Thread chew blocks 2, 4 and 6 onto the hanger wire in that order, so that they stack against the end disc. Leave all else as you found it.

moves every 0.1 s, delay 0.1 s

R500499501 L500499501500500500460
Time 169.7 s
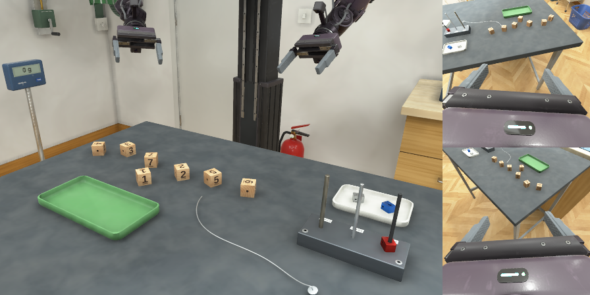C523 R441542515522552418406490468110e406475639 L549543487441550437433513573110e612454489

L497501495501499500460
L492504485502497499460
L484507473503494498500
L477510461504491497500
L474512455506490497460
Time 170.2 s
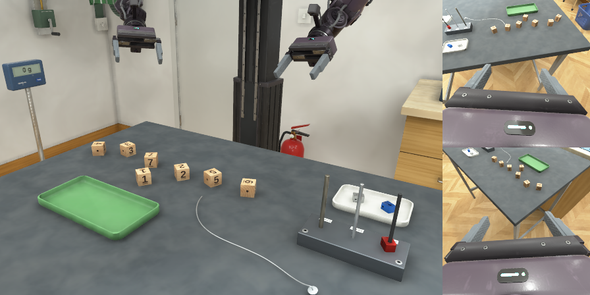C523 R441542515522552418406490468110e406475639 L546545480445553435429512570098e611453487

R501500501 L474512454507490497460
L474511454506489497460
L474511454506489497467
L473511454507490498500
L473511454507490498500
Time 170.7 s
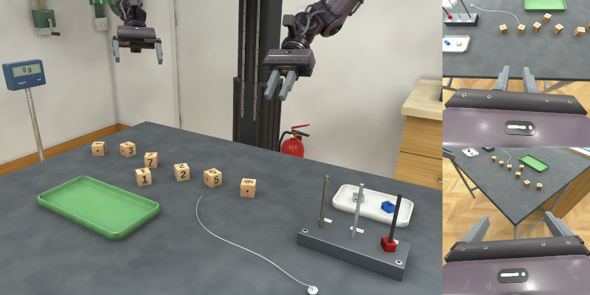C523 R441542515522552418406490468110e406475639 L531552454461563432417509555026e609455484

L473512455506489498500
L474512455506489498500
L473511455507490499500
L473511455507490499500
L473512456507490499500
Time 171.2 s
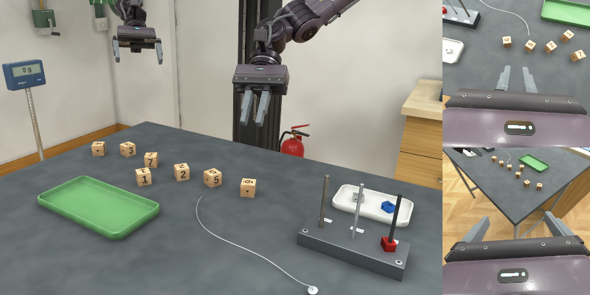C523 R441542515522553418406490468110e406475639 L514560424479572434407505536022e603474486

L473512456507490500500
L473512456507490500500
L472511456507489500500
L472511457507489500500
L472511457506490501500
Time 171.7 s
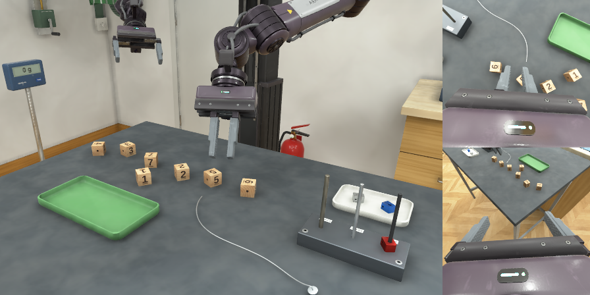C523 R441542515522553418406490468110e406475639 L499567398492581441401502516022e576496482

L476509463505491501500
L483506472504493500500
L492503484502496500500
L499500495
hold
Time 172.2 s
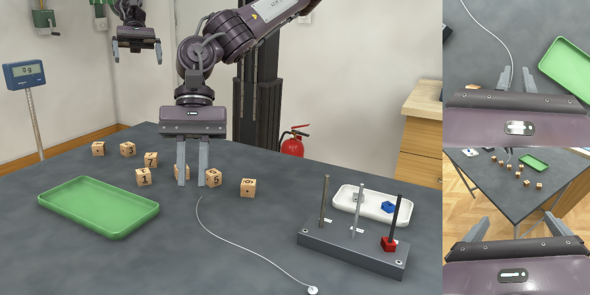C523 R441542515522552418406491468110e406475640 L489571383498585448400500503022e547495474

L503498501
hold
hold
hold
hold
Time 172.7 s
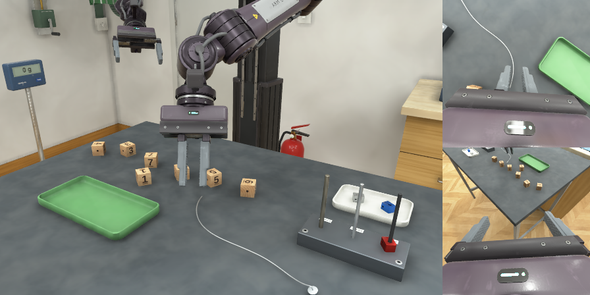C523 R441542515522552418406490468110e406475639 L489571383498585447400500503022e547494474

hold
L502499502
hold
hold
L503506498500500500494
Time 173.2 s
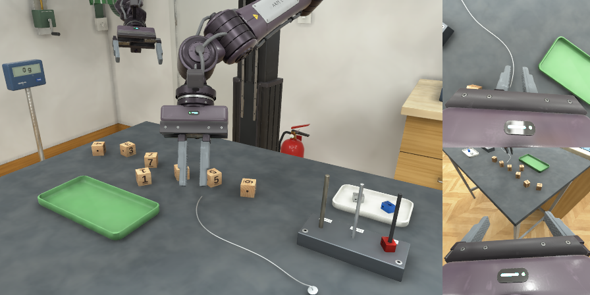C523 R441542515522552418406490468110e406475640 L489571383498585447400500503022e548495474

L505514495
L504515497
L502512499
L501506501
hold
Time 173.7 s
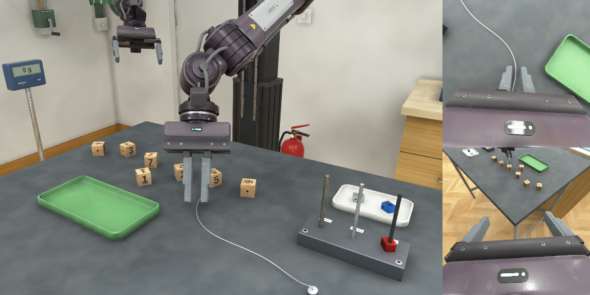C523 R441542515522552418406490468110e406475639 L491578381498585447400500503016e543494474

hold
hold
hold
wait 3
L501498502
hold
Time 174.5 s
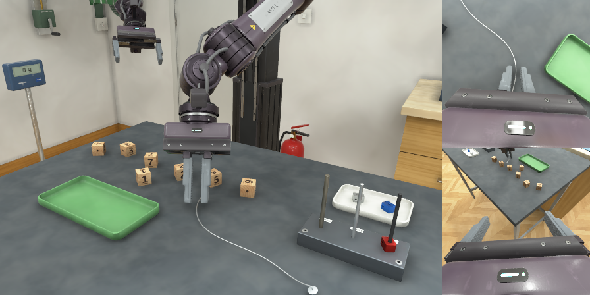C523 R441542515522552418406490468110e406475640 L491578381498585447400500503016e543494474

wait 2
L501500502
L501501502
L501503502
L501503501
L500502501
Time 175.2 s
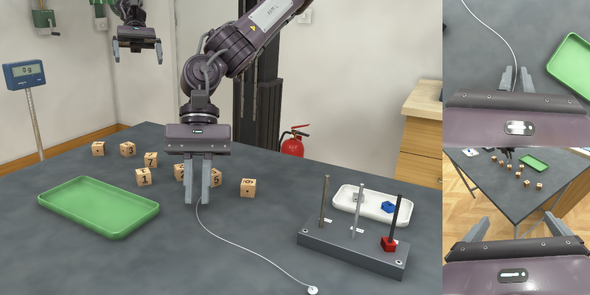C523 R441542515522552418406490468110e406475639 L491579381499585447400500503016e543494474

L500502501
L500502501
L501502501
L501502502
hold
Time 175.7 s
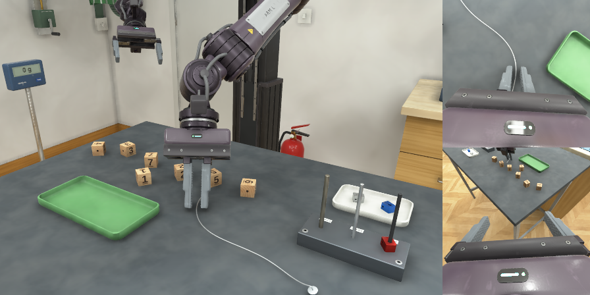C523 R441542516522552418406490468110e406475639 L491581381498585447400500503015e541494474

hold
L502503502
L502504502
L502504502500500500485
hold
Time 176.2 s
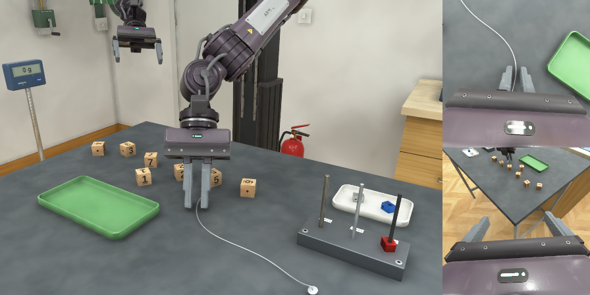C523 R441542516522552418406490468110e406475639 L491581381498584447400500503015e541494474

hold
hold
hold
hold
L503504501
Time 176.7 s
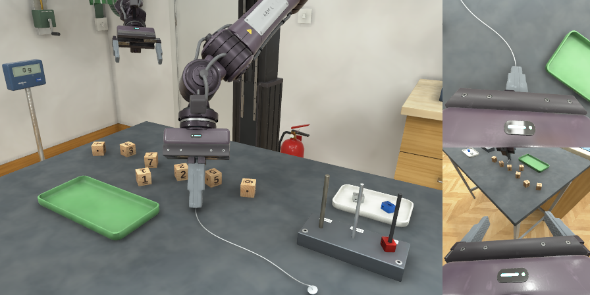C523 R441542516522552418406490468110e406475639 L490581381498584446400500503000e540494474

hold
hold
L503498501
L503490500
L503477499
L503468500e515501499
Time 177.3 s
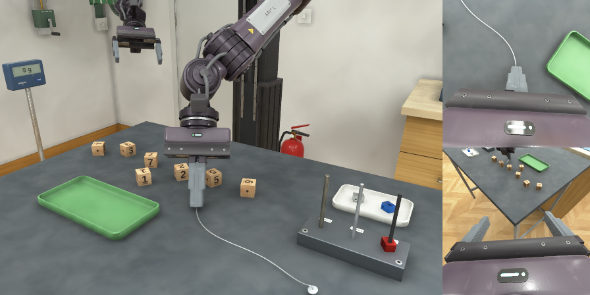C523 R441542515522552418406491468110e406475639 L491579381498585447400500503000e543494474

L504464501499501500500
L504461500
L504457498497501500500
L504454497496502500500
L504452497496503500500
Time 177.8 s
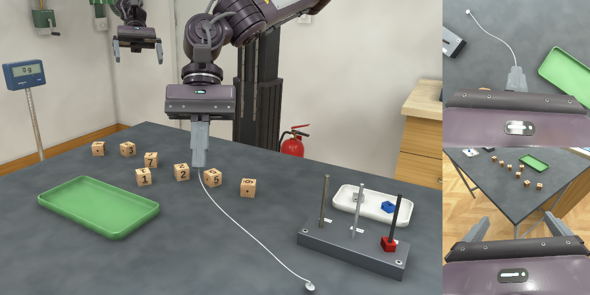C523 R441542516522552418406490468110e406475640 L492559380498583444400500505000e554494474

L505451498496503501500
L509454501496503501500e514499501
L514456505495503501500e517500504
L520458511494504501500e525500507
L526460515493505501500e531499510
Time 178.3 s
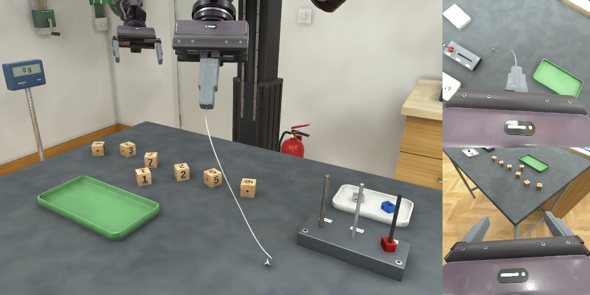C523 R441542515522552418406490468110e406475639 L496534380493578438401500510000e564493474

L529463518493505501500
L529466520494505501500
L529475525495505501500
L529486531496506500500e538495522
L529493535498506500500e540493526
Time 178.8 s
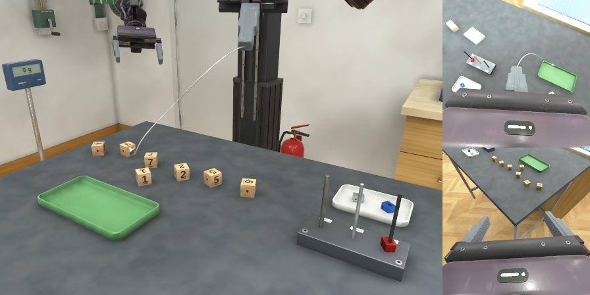C523 R441542515522552418406490468110e406475639 L511515390485570430402500520000e584491482

L528497536499506501500e538492531
L525499534499505501500e532494533
L522500531499504500500e524499532
L518500525500503500500
L514501521500502500500
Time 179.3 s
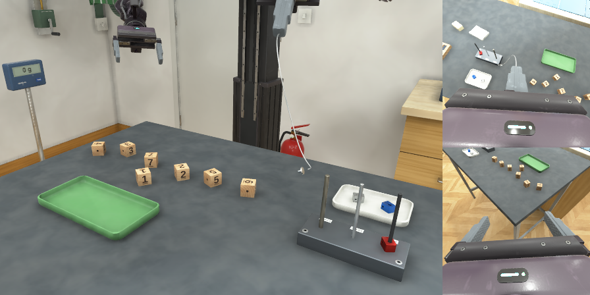C523 R442542516522552418406490468110e406475639 L525512408478567429405500530000e603488499

L511501515500501500500
L508500511500501500500
L505500507
L502500503
hold
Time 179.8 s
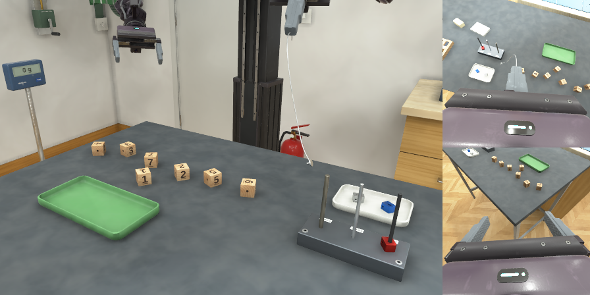C523 R441542515522552418406490468110e406475639 L531513416476567430406500533000e607489509

hold
hold
hold
hold
hold
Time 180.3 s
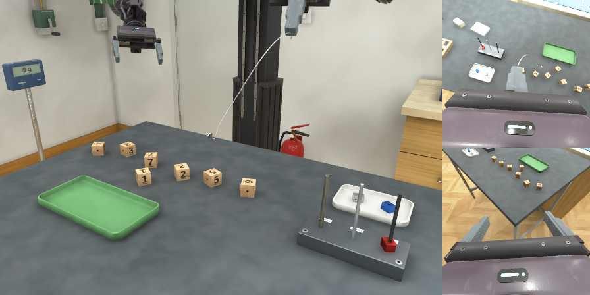C523 R441542515522552418406490468110e406475639 L530513415476567430406500533000e607489509

hold
hold
hold
hold
hold
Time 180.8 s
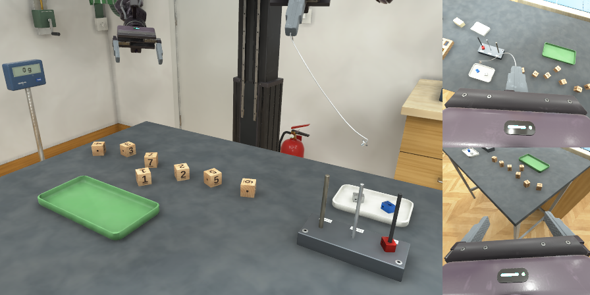C523 R441542515522552418406490468110e406475639 L531513415476567430406500533000e607489509

hold
hold
hold
hold
hold
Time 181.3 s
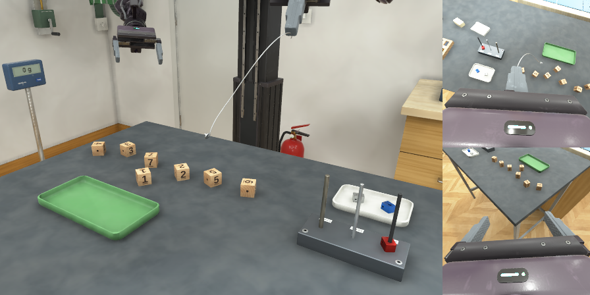C523 R441542515522552418406490468110e406475639 L531513415476567430406500533000e607489509

hold
hold
hold
hold
hold
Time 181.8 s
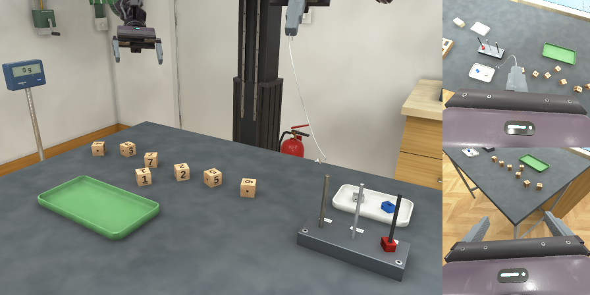C523 R441542515522552418406490468110e406475639 L531513415476567430406500533000e607489509

hold
hold
hold
hold
hold
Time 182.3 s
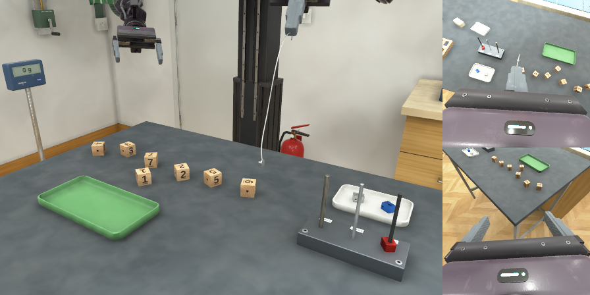C523 R441542515522552418406490468110e406475639 L530513415476567430406500533000e607489509

hold
hold
hold
hold
hold
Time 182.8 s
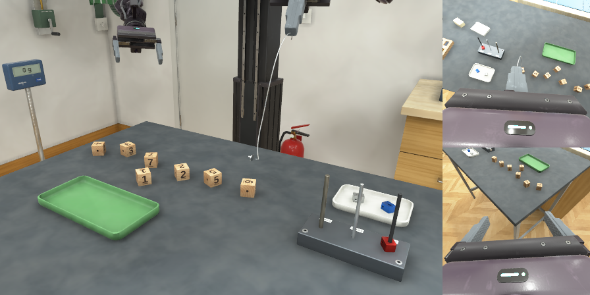C523 R441542515522552418406490468110e406475639 L530513415476567430406500533000e607489509

hold
hold
hold
hold
hold
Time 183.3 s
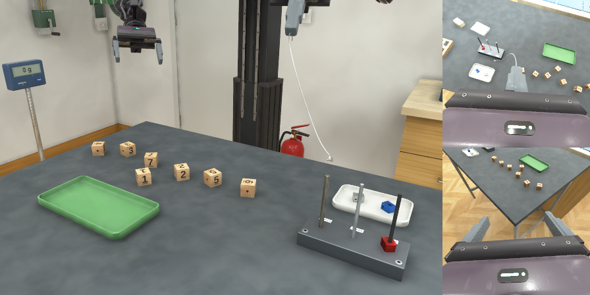C523 R441542515522552418406490468110e406475639 L531513415476567430406500533000e607489509

hold
hold
hold
hold
hold
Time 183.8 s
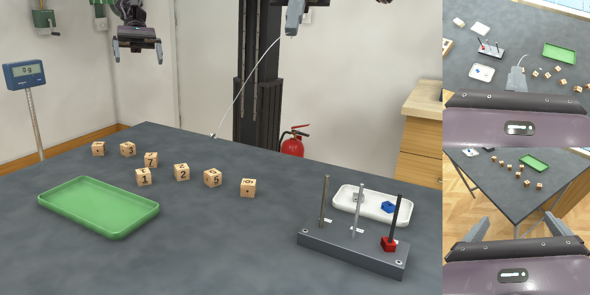C523 R441542515522552418406490468110e406475639 L530513415476567430406500533000e607489509

hold
hold
hold
hold
hold
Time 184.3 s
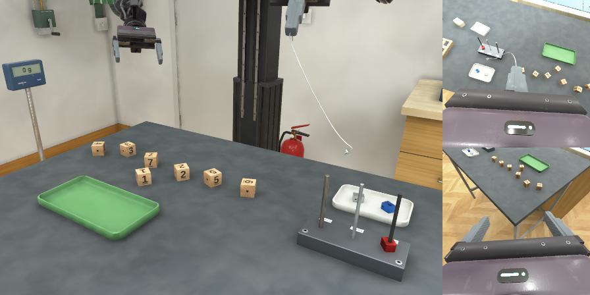C523 R441542515522552418406490468110e406475639 L531513415476567430406500533000e607489509

hold
hold
hold
hold
hold
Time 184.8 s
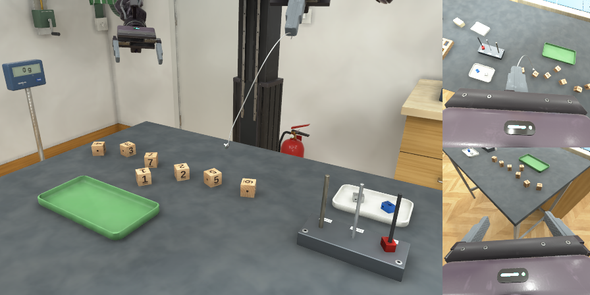C523 R441542515522552418406490468110e406475639 L530513415476567430406500533000e607489509

hold
hold
hold
hold
hold
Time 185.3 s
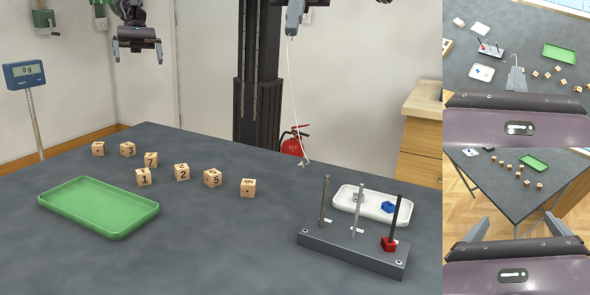C523 R441542515522552418406490468110e406475639 L531513415476567430406500533000e607489509

hold
hold
hold
hold
hold
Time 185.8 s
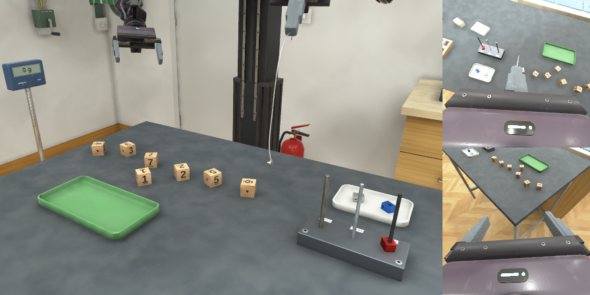C523 R441542515522552418406490468110e406475639 L531513415476567430406500533000e607489509

hold
hold
hold
hold
hold
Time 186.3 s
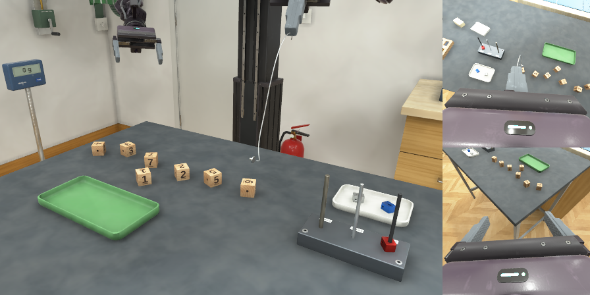C523 R441542515522552418406490468110e406475639 L530513415476567430406500533000e607489509

hold
hold
hold
hold
hold
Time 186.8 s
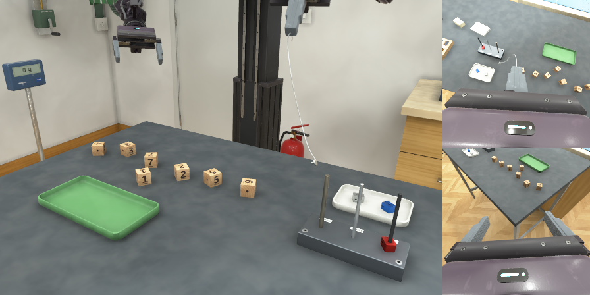C523 R441542515522552418406490468110e406475639 L531513415476567430406500533000e607489509

hold
hold
hold
hold
hold
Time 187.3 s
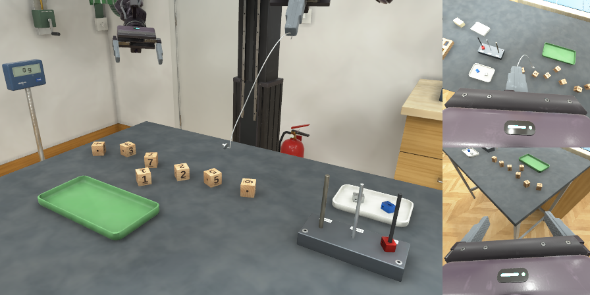C523 R441542515522552418406490468110e406475639 L530513415476567430406500533000e607489509

hold
hold
hold
hold
hold
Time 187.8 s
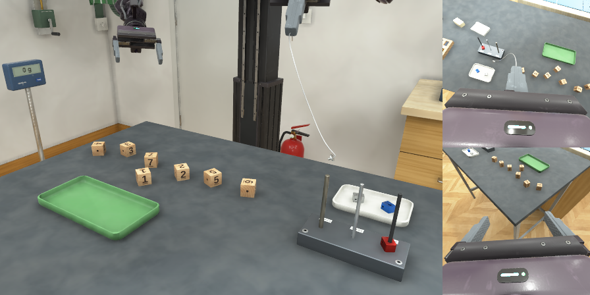C523 R441542515522552418406490468110e406475639 L531513415476567430406500533000e607489509

hold
hold
hold
hold
hold
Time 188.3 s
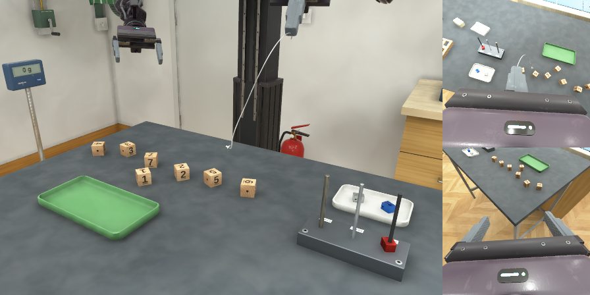C523 R441542515522552418406490468110e406475639 L530513415476567430406500533000e607489509

hold
hold
hold
hold
hold
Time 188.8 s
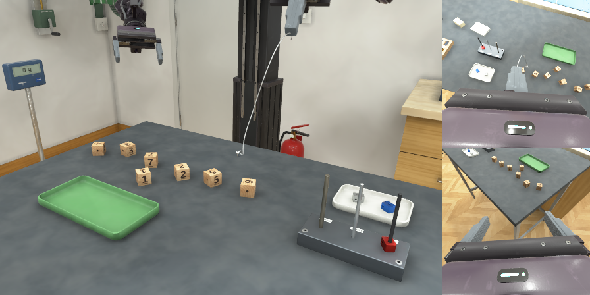C523 R441542515522552418406490468110e406475639 L531513415476567430406500533000e607489509

hold
hold
hold
hold
hold
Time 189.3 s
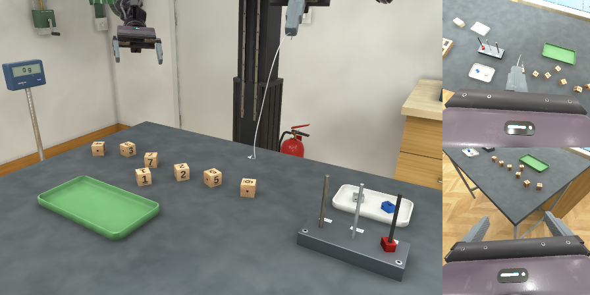C523 R441542515522552418406490468110e406475639 L531513415476567430406500533000e607489509

hold
hold
hold
hold
hold
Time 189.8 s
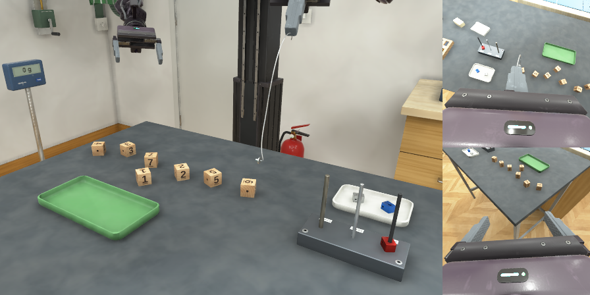C523 R441542515522552418406490468110e406475639 L531513415476567430406500533000e607489509

hold
hold
hold
hold
hold
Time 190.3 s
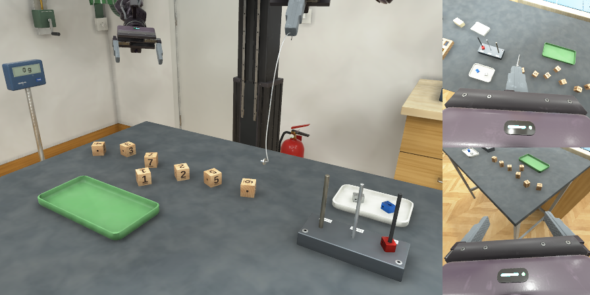C523 R441542515522552418406490468110e406475639 L531513415476567430406500533000e607489509

hold
hold
hold
hold
hold
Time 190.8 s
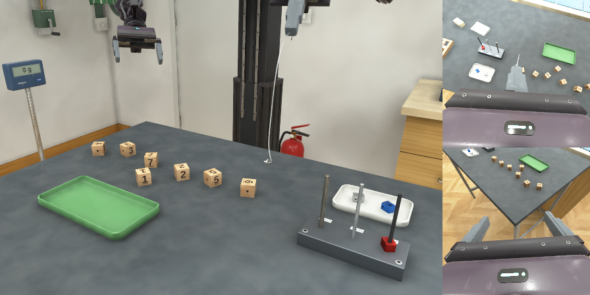C523 R441542515522552418406490468110e406475639 L531513415476567430406500533000e607489509

hold
hold
hold
hold
hold
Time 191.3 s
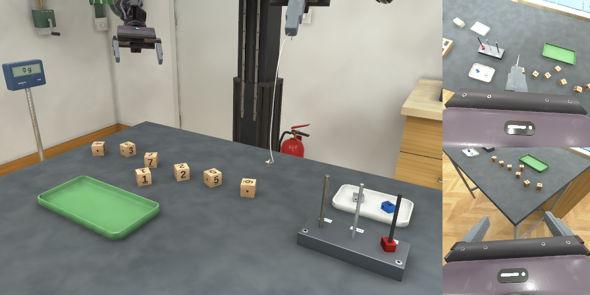C523 R441542515522552418406490468110e406475639 L531513415476567430406500533000e607489509

hold
L498501506499497501500
L495503511497493501500
L492504516495490501500
L490504520494488501500e514479499
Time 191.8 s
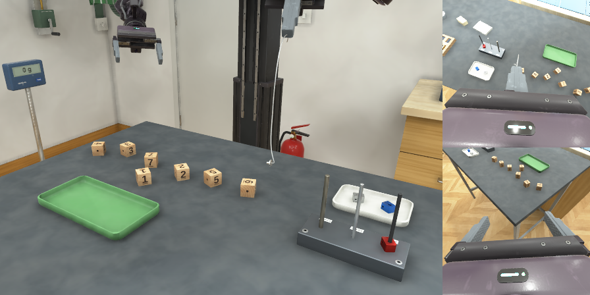C523 R441542515522552418406490468110e406475639 L529514418480564426404500526000e607490511

L490505521494487501500e521452473
L490507521495488501500e514436447
L490509519496488501500
L493508514498490501500
L496506509499492500500
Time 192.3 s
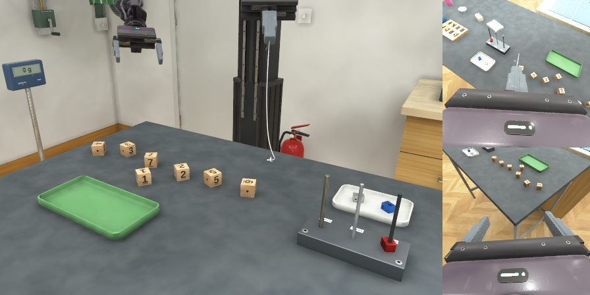C523 R441542515522553418406490468110e406475639 L523518429497557418400500504000e612467493

L497507511499493500500
L497507511499493500500
L495510512500493500500
L490517517502489500500
L486522520502486500500
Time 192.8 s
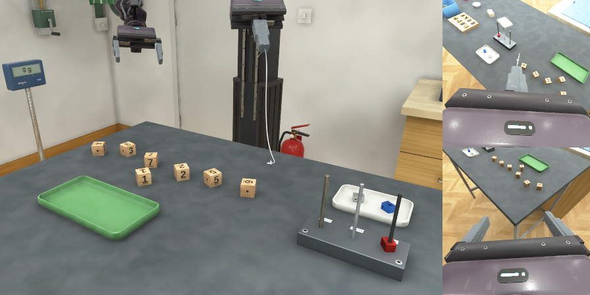C523 R442542516522552418406490468110e406475639 L521523434510557418401500488000e603465481

L484524521502486501500
L483525519503487501500
L482529514505491501500
L481531509506494502500
L481533506506496503500
